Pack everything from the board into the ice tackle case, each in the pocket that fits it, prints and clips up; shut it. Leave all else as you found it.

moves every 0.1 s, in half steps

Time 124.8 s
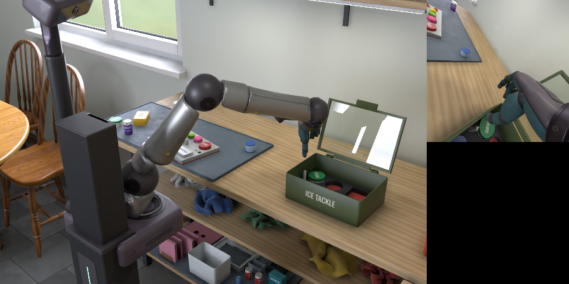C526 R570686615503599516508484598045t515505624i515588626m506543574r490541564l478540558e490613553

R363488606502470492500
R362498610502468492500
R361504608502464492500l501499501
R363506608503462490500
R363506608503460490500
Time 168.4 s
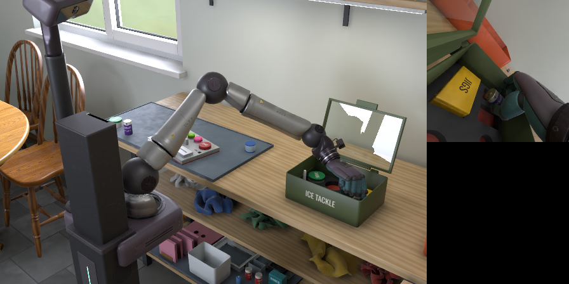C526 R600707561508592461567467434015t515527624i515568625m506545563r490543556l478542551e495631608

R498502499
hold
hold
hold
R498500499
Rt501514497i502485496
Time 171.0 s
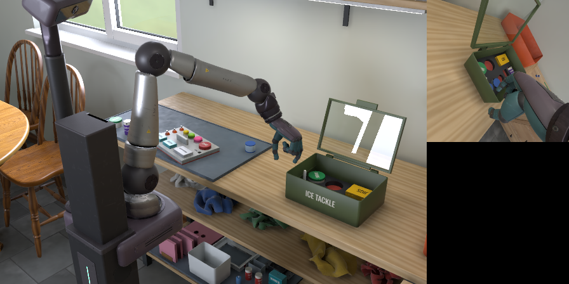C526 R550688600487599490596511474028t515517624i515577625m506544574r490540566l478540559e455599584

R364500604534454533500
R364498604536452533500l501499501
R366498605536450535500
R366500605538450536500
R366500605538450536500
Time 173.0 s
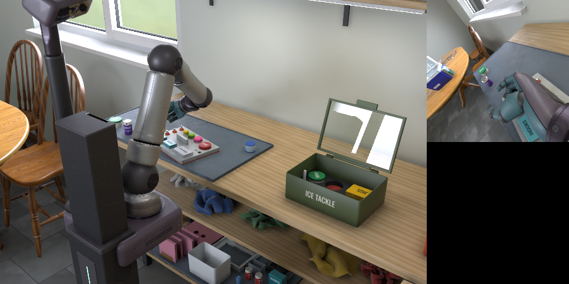C526 R439687688412546490502526597028t515517624i515577625m506544574r490540566l479539560e461605600

R365508609524470524500
R368514604522472523500
R381524595519474520500
R400534581519476520500e503590605
R427546560518478518500e504588593
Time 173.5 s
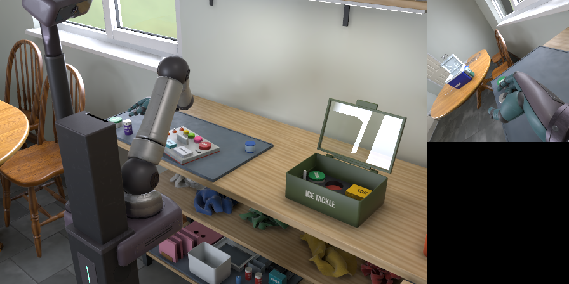C526 R411691710410534475476507597028t515517624i515577625m506544574r490540566l479539560e465621622

R452552538515482515500
R476548520510488509500
R491536508
R498520501
hold
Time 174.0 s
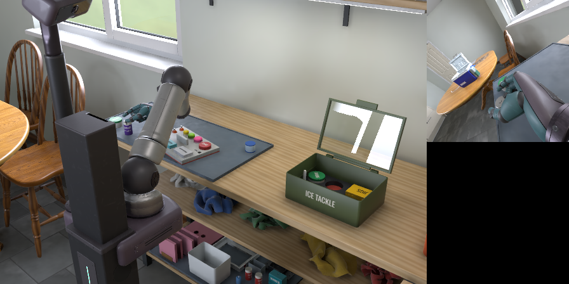C526 R407699714410531470469500595028t515517624i515577625m506544574r490540566l479539560e467632632

R501502498
hold
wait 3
R502498494
hold
hold
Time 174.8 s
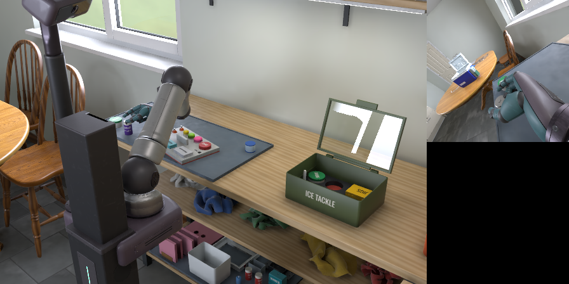C526 R407699713410531471469500595028t515517624i515577625m506544574r490540566l479539560e467632632

hold
R501498498
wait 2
R504512499
R510524501t500501500
R510532501t500505500i500495500r500500499l500500499
R506530500t500503500i500497500r500499500l500501500
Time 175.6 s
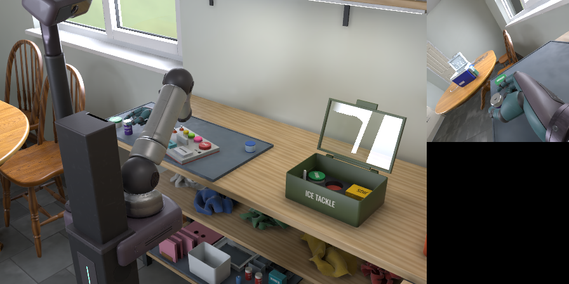C526 R408703714410531471469500595025t515519624i515574625m506544574r490540566l479539559e468635634

R501522498t500506499i500494499r500500499l500500499
R501518498t500504500i500496500r500500501l500500501
R501510498
R501506498t500502501i500497501
Rt500503500i500496500
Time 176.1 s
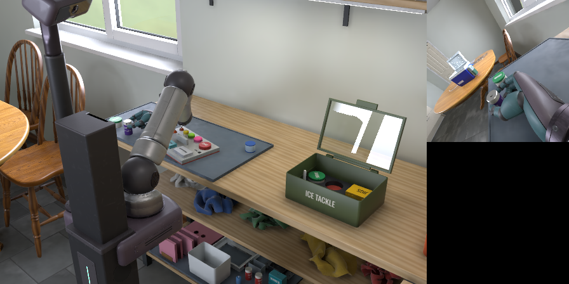C526 R408706714410531471469500595019t515523624i516570625m506544574r490540567l478539560e468637635

R499502498t500499500i500495500l500500499
R499500498t500501500i500499500
R499498496t500509498i500492498r500500498
R501498496t501518496i502486496m500500497r500500497l501500497
Rt502522494i503480494
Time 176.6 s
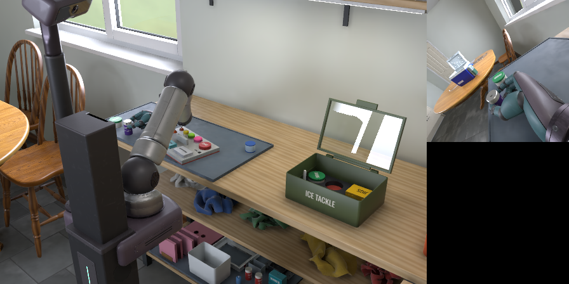C526 R408706714410531471469500595016t515525624i515567625m506544573r490540565l478539559e468637635

Rm500500497r500500497
R501496498i502480493m500500497r500500497l501501497
R499492498m500500497
R501484496m500500497r500500497
R504466495498504499500m500500497r500500497l500500498
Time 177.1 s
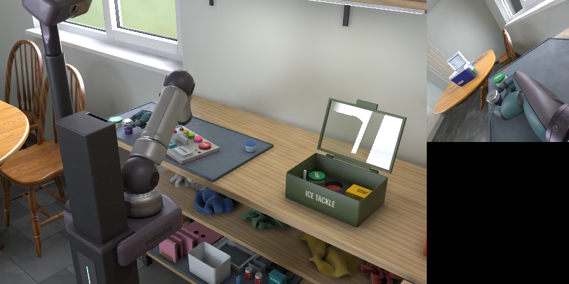C526 R408705714410531471469501595015t515525624i515567625m506544568r490540561l479540554e468637635

R512448487495508496500
R542432462488518490500m500500497r500501497l500500498
R577428435481526486500e490396405
R611438409478530483500m500500497l500501498e491390387
R630452394478530483500e490402383
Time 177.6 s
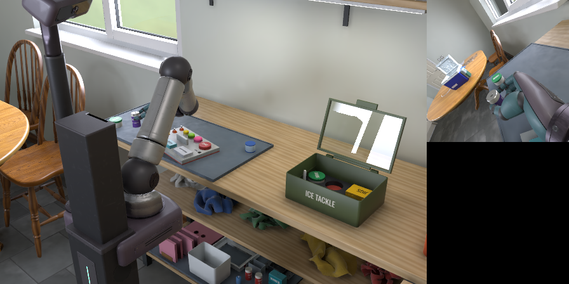C526 R421693704409536481484513598015t515525624i515567625m507544564r490541557l479540552e467621621

R638468388476532483500t501520494m500501498r500501499l500501499e487414386
R641476385474534482500
R642480383471538479500
R643480381469540478500r499501499l500501500
R643482381467542476500
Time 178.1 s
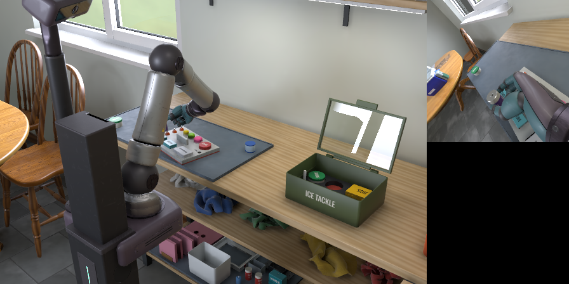C526 R447689684411545496510530595015t514526624i515567625m506545562r490542556l478541551e462604597

R645482381465544475500
R645482381464546473500
R644480383462548472500
R642480383462550472500
R642480383460550472500
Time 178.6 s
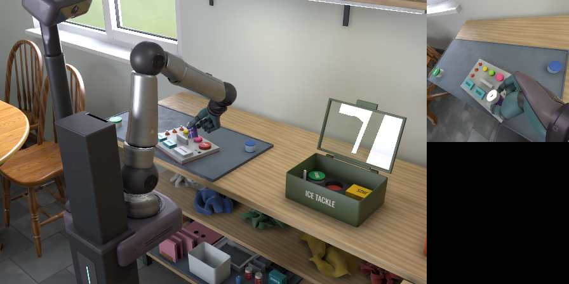C526 R480686658423563512550548572015t514526624i515567625m506545562r490542556l478542551e452598580

R642480383460552472500
R641480385460552472500
R641480385461552470500
R641480387459552469500
R641480387459552469500
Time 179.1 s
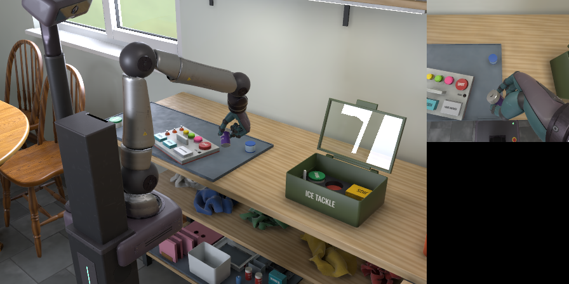C526 R509683635443580517580550534015t514526624i515567625m506545562r490542556l478542551e446596573

R643480387458552471500
R643482387460552472500
R642482389460550472500t503520495i503480494r500501500
R642482389463550471500
R642482389462548472500
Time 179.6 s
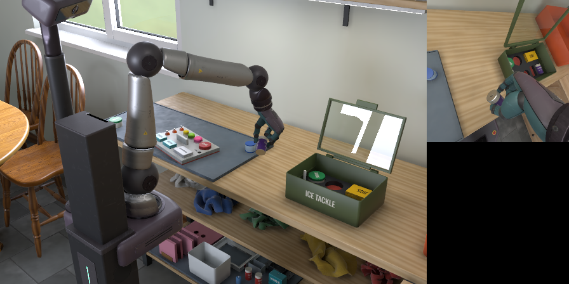C526 R539680611465593511593536490015t514526624i515567625m506545562r490543556l478542551e450597576

R642482389464546473500
R642484391464544475500
R642484391465542475500
R642484391467540476500
R642488391471536477500
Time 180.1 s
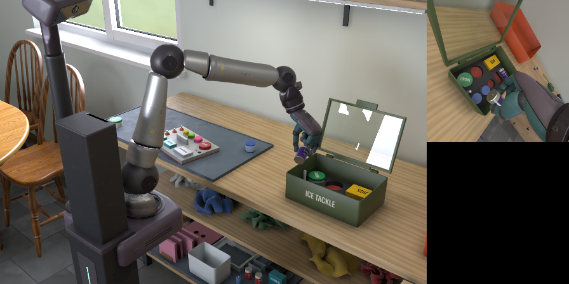C526 R568677588482598496588515455015t515526624i515567625m506545562r490543556l478542551e464602586

R639494392474532480500
R626508401478528483500
R610520415478528483500
R580536440480524484500
R553546461481522486500
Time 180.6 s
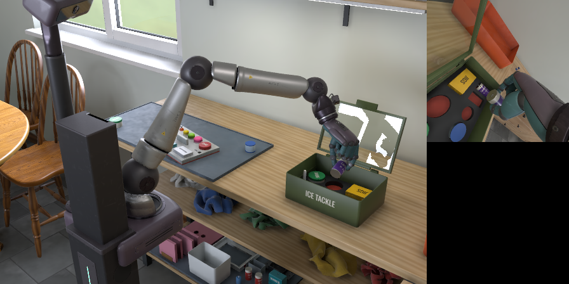C526 R592681570491598484578497437015t515526624i515567625m506545562r490543556l478542551e484613594

R528546481488514490500
R511536491
R503520497497502497500
hold
hold
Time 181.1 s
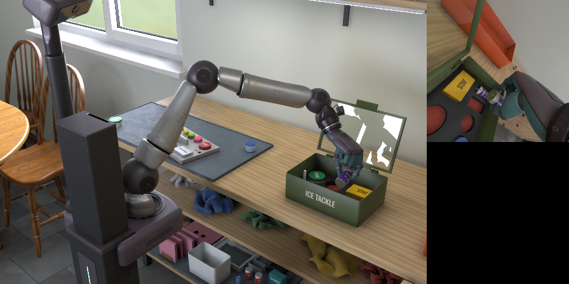C526 R594687568493598480574492434015t515526624i515567625m506545562r490543556l478542551e489618598

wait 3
R496498501
hold
R496498501
hold
hold
R498502499506504495500
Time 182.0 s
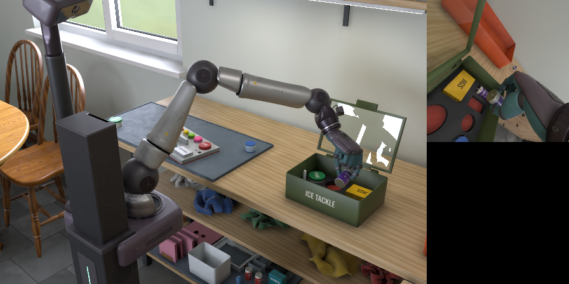C526 R594687568493598480574492434015t515526624i515567625m506545562r490543556l478542551e488618598

R499510502509506492500
R499530502509506492500
R499550502
R498566499
R498572499
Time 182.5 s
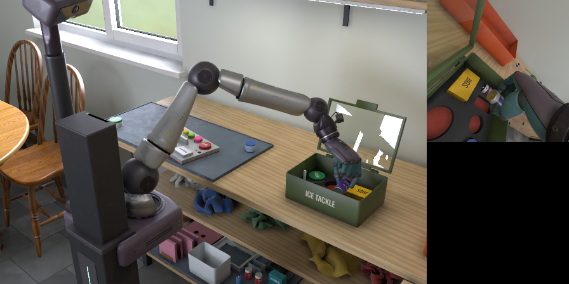C526 R594696569496599484572492431015t515526624i515567625m506545562r490543556l478542551e489619599

R498562499
R498548499
R498530499
R498520499
R498516499
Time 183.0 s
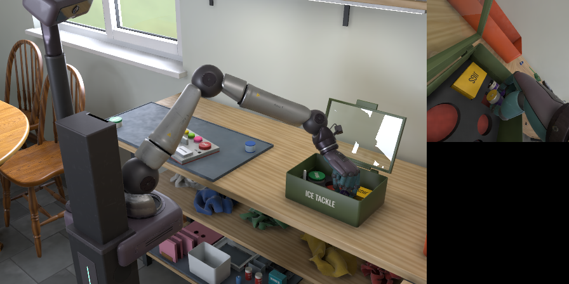C526 R594704569496599484572492431015t515526624i515567625m506545562r490543556l478542551e492622601

R498518499t501520494
R496516499
R495512496498500501500
R495508496494500505500
R495506496491500510500
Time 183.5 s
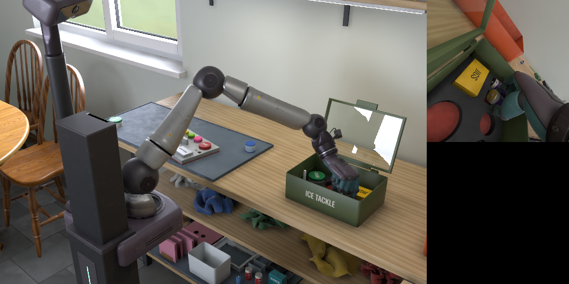C526 R594708569495598482572491431015t514526624i515567625m506545562r490543556l478542551e493624602

R498508499486500513500
R501508502483500514500
R501506502487500511500
hold
hold
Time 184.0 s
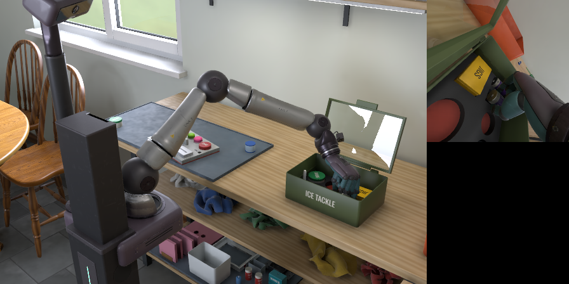C526 R594709569487596474573491432015t514526624i515567625m506545562r490543556l478542551e496628605

hold
Rt502515496i503484495
R497504497t500505499i501495499
Rt500499500i500501500
R497502497t500497500i500503500
R497496497t500494500i500504500
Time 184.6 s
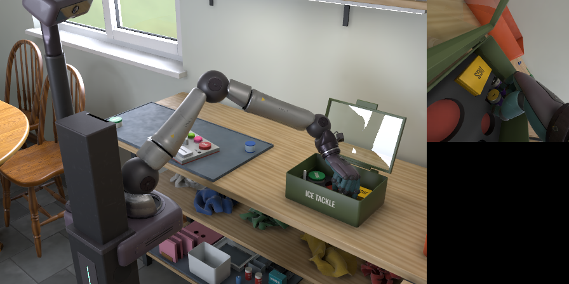C526 R594709569487596474573491432017t514526624i515570626m506545562r490543556l478542551e496628605

R497490497
R498470499
R498450499t501494500i500505500m500499503r500499502l500499502
R494424505500496500500t501493500i500507500m500498507r500498504
R488410513502492501500m500499508r500498507l501498506
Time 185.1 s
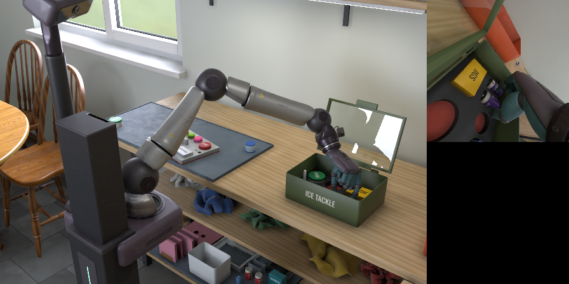C526 R594702569487596474573491432028t514517624i515577626m507544565r490542558l478541552e494625603

R468412545504484501500m500499507l501499503
R446426580504476501500m500500505l501497504
R424450613504472501500m500500504r500500502l501499503
R410468632504472501500r500500502
R406484639503472503500r500500502
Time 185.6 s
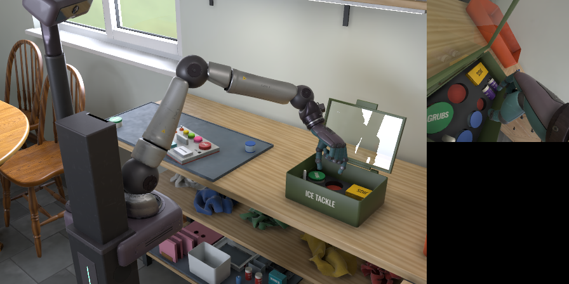C526 R583688585491596475583493444032t514514624i515580626m506543574r490541564l479539558e478614604

R403494641503470503500l500500501
R404498639505468504500l500500501
R404498639505466504500
R406498639505464504500
R405498641505462504500
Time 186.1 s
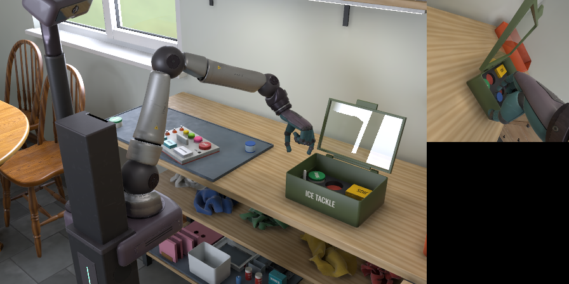C526 R564688615495597476594496465033t514514624i515580626m506543574r490541566l479539559e462607604

R405498641506462502500
R404500639508464502500
R406500639506466502500
R406504639505468504500
R409512636505468504500
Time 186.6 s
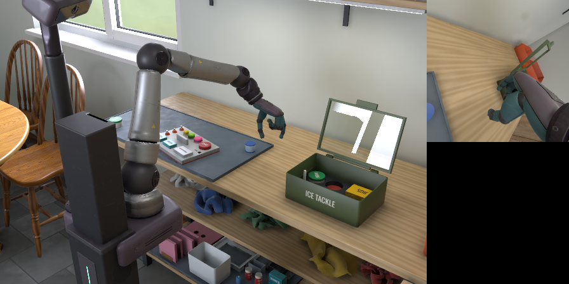C526 R545688644500598479599498490033t514514624i515580626m506543574r490541566l479539559e452605604

R413524629505470504500
R425542609506472502500
R439556589504474501500
R458564559504478501500
R476564533504482501500
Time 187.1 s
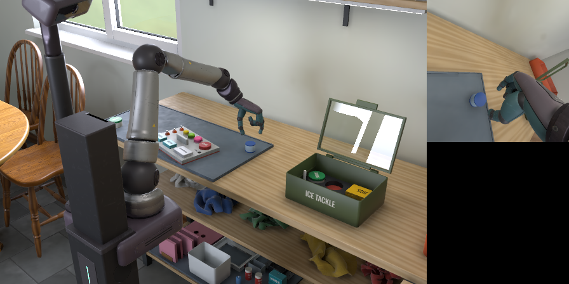C526 R531695666502598481600499508033t514514624i515580626m506543574r490541566l479539559e448608610

R488552513
R496538501
R499520498
hold
R501502496
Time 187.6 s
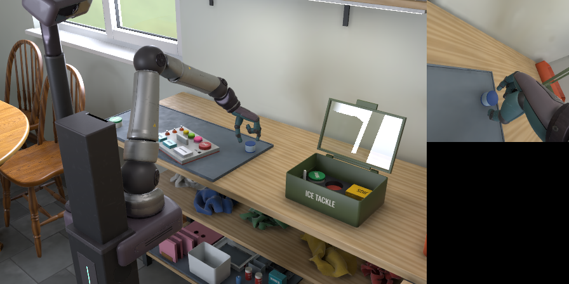C526 R529704669503598483599499514033t514514624i515580626m506543574r490541566l479539559e448610613

hold
hold
hold
hold
R501498496
R503498497
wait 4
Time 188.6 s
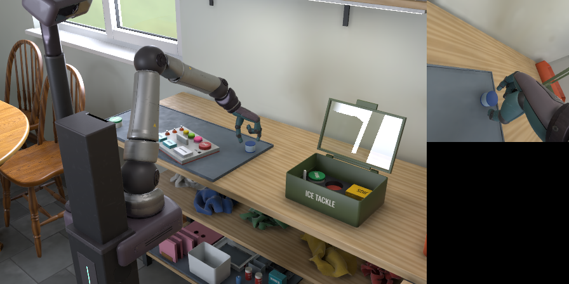C526 R529704669503598483599499514033t514514624i515580626m506543574r490541566l479539559e449610613

Rt500497501i501504501m499500505
Rt500489501i503512501m499502521
Rt500481500i505519500m498523542
Rt501478499i506518499m500555545
Rt501484498i506512499m501554530
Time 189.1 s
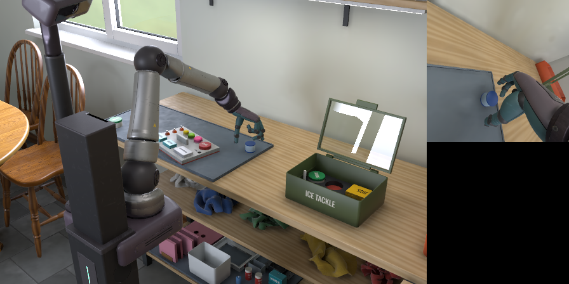C526 R529704669503598483599499514069t515496625i519598626m504563616r490541566l479539559e449610613

Ri504508498
Rm501519500
hold
Rt500505501i500494500m500495499
R499500498t500511501i500488501m500489499
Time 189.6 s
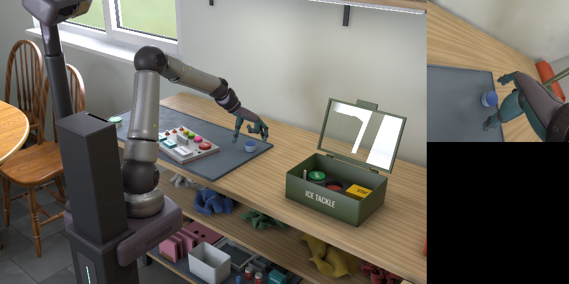C526 R529704669503598483599499514095t515491624i523601625m506601625r490541566l479539559e449610613

R499502498t500515501i500487501m500489500
R501504496t500513500i501488500m500488500
R501504496t500512500i500489500m500488500
R501504496t500511500i500490500m500488500
R501504498t500506500i500496500m500495500
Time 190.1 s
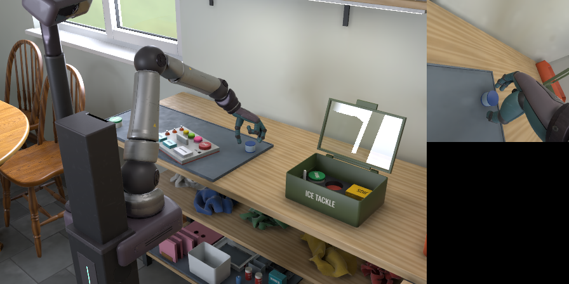C526 R529705669503598483599499514060t515509624i523584626m506584625r490541566l479539559e449610614

R501504498t500504500i500496500m500496500
R501504498t500501500i500499500m500499500
R501504496t500505500i500497500m500496500r500500499l500501499
R501506496t500501500i500499500m500499500r500499500l500501500
Rt500506499i500496499m500497499r500500499l500500499
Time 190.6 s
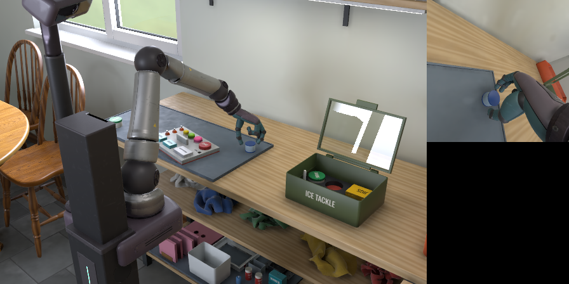C526 R529707669503598483599499514050t515515624i524580626m506579625r490540565l478540559e449610614

R501504496t500499500i500500499m500501500r500500501l500500501
R501504498r500500501
R501504498i500502500
R501504498
R501504498t500501500
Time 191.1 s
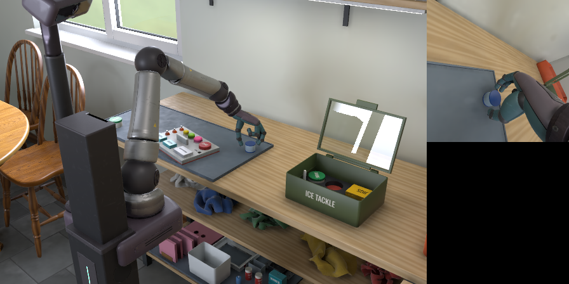C526 R529708669503598483599499514050t515514624i524580625m506580625r490540566l478539560e449611615

R501504496t500501500i500499501m500499500
R501506496t500503500i500496501m500496500
R501508496t500505499i500498500m500498499r500500499l501500499
R501512498t500504500i500496500m500496500r501500500l501500500
R501510498t500504500i500494500m500495500r501500500
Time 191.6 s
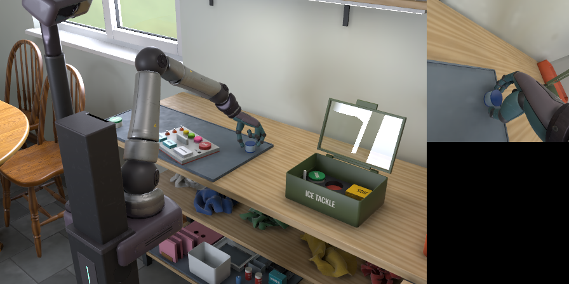C526 R530710669503598483599499514042t516519624i523576625m506576625r490540566l479539559e449611616

Rt500503500i500495500m500496500r500500501
R499504496t499503500i500495500m500495500r499500500
Rt499504500i500494500m500496500
Rm500496500
R501496498t500501500i500499500m500496500
